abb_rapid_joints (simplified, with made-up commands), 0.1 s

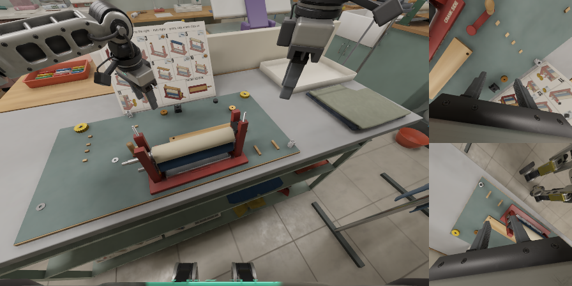R joints 129 37 -113 100 -60 87 -13, 424 -157 1135, 0 0 -100, -94 35 0, 43. L joints 93 40 -89 85 -96 89 7, 540 216 1021, 16 4 -99, 60 79 13, 60. Torso joints 443. Base. Head 0 50. Camera 117 0 1311, 64 0 -77, 0 -100 0
T_ROB_R: MoveAbsJ [128.8,37.0,-112.9,100.2,-60.0,87.3,-13.1], v10, fine, tool0;
T_ROB_R: g_MoveTo 43.0;
T_ROB_L: MoveAbsJ [92.8,40.1,-88.5,85.3,-96.2,88.5,7.5], v10, fine, tool0;
T_ROB_L: g_MoveTo 59.9;
Set_torso [442.8];
Set_base [0.0,0.0,0.0];
Set_head [-0.1,50.0];

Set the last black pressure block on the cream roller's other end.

T_ROB_R: MoveAbsJ [128.6,44.3,-113.1,101.7,-63.0,90.4,-34.9], v300, fine, tool0;
T_ROB_L: MoveAbsJ [90.5,34.6,-88.7,79.9,-99.8,85.3,27.2], v300, fine, tool0;
Set_torso [441.6];
